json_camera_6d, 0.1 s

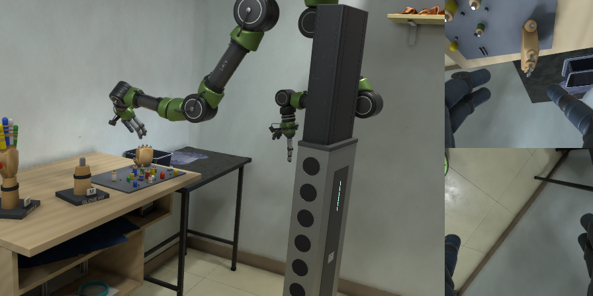R 271 -2 1991, -10 73 67, -31 -66 68, 126, tips 0 -75 146, 12 74 147, -12 74 147. L -366 -68 1893, 31 71 63, -70 -28 66, 62, tips 0 40 146, 12 -38 146, -12 -39 146. Base. Camera 552, 7 -97 -22
{"right": {"position": [0.271, -0.002, 1.991], "rotation": [-0.944, 0.142, -0.296, -0.313, -0.664, 0.679], "gripper": 0.126, "thumb": [0.000, -0.075, 0.146], "index": [0.012, 0.074, 0.147], "middle": [-0.012, 0.074, 0.147]}, "left": {"position": [-0.366, -0.068, 1.893], "rotation": [-0.645, 0.643, -0.413, -0.698, -0.276, 0.660], "gripper": 0.062, "thumb": [0.000, 0.040, 0.146], "index": [0.012, -0.038, 0.146], "middle": [-0.012, -0.039, 0.146]}, "base": [0.000, 0.000, 0.000]}

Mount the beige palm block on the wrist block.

{"right": {"position": [0.271, -0.002, 1.991], "rotation": [-0.944, 0.142, -0.297, -0.313, -0.664, 0.679], "gripper": 0.126, "thumb": [0.000, -0.075, 0.146], "index": [0.012, 0.074, 0.147], "middle": [-0.012, 0.074, 0.147]}, "left": {"position": [-0.347, -0.059, 1.952], "rotation": [-0.635, 0.688, -0.351, -0.689, -0.299, 0.660], "gripper": 0.062, "thumb": [0.000, 0.041, 0.146], "index": [0.012, -0.039, 0.146], "middle": [-0.012, -0.039, 0.147]}, "base": [0.000, 0.000, 0.000]}
